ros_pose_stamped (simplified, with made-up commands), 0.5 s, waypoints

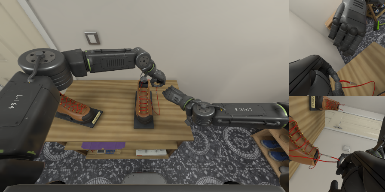R 497 -137 307, 87 -14 -47, 24 95 17, 6, tips 15 26 90, 15 53 92, 5 36 62, -8 33 56, -18 33 50. L 542 -70 304, 9 7 -99, -13 99 6, 0, tips 15 -32 91, 16 -43 92, 6 -38 54, -8 -35 48, -18 -34 44. Base. Head 0 50. Camera 132 -1 718, 64 0 -77, 0 -100 0
right_pose: {position: {x: 0.4968, y: -0.1368, z: 0.3074}, orientation: {x: 0.151, y: 0.844, z: 0.010, w: 0.515}}
right_gripper: {position: 0.0061}
right_thumb: {thumb_x: 0.0146, thumb_y: 0.0260, thumb_z: 0.0904}
right_index: {index_x: 0.0149, index_y: 0.0531, index_z: 0.0915}
right_middle: {middle_x: 0.0048, middle_y: 0.0364, middle_z: 0.0619}
right_ring: {ring_x: -0.0084, ring_y: 0.0335, ring_z: 0.0558}
right_little: {little_x: -0.0176, little_y: 0.0332, little_z: 0.0500}
left_pose: {position: {x: 0.5416, y: -0.0695, z: 0.3041}, orientation: {x: -0.062, y: 0.996, z: 0.031, w: 0.049}}
left_gripper: {position: 0.0000}
left_thumb: {thumb_x: 0.0146, thumb_y: -0.0321, thumb_z: 0.0908}
left_index: {index_x: 0.0160, index_y: -0.0427, index_z: 0.0921}
left_middle: {middle_x: 0.0056, middle_y: -0.0378, middle_z: 0.0538}
left_ring: {ring_x: -0.0082, ring_y: -0.0355, ring_z: 0.0482}
left_little: {little_x: -0.0183, little_y: -0.0344, little_z: 0.0439}
base: {forward: 0.0000, left: 0.0000, turn_left: 0.000}
head: {pan: 0.001, tilt: 0.874}

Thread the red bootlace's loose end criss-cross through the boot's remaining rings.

right_pose: {position: {x: 0.4990, y: -0.1043, z: 0.2862}, orientation: {x: 0.073, y: 0.769, z: -0.050, w: 0.633}}
right_gripper: {position: 0.0062}
right_thumb: {thumb_x: 0.0147, thumb_y: 0.0259, thumb_z: 0.0908}
right_index: {index_x: 0.0148, index_y: 0.0532, index_z: 0.0919}
right_middle: {middle_x: 0.0047, middle_y: 0.0366, middle_z: 0.0622}
right_ring: {ring_x: -0.0085, ring_y: 0.0334, ring_z: 0.0558}
right_little: {little_x: -0.0181, little_y: 0.0332, little_z: 0.0492}
left_pose: {position: {x: 0.5414, y: -0.0700, z: 0.3001}, orientation: {x: -0.076, y: 0.988, z: 0.070, w: -0.119}}
left_gripper: {position: 0.0004}
left_thumb: {thumb_x: 0.0154, thumb_y: -0.0379, thumb_z: 0.0878}
left_index: {index_x: 0.0171, index_y: -0.0369, index_z: 0.0882}
left_middle: {middle_x: 0.0056, middle_y: -0.0378, middle_z: 0.0537}
left_ring: {ring_x: -0.0083, ring_y: -0.0352, ring_z: 0.0483}
left_little: {little_x: -0.0180, little_y: -0.0344, little_z: 0.0439}
base: {forward: -0.0001, left: -0.0001, turn_left: 0.000}
head: {pan: -0.001, tilt: 0.873}
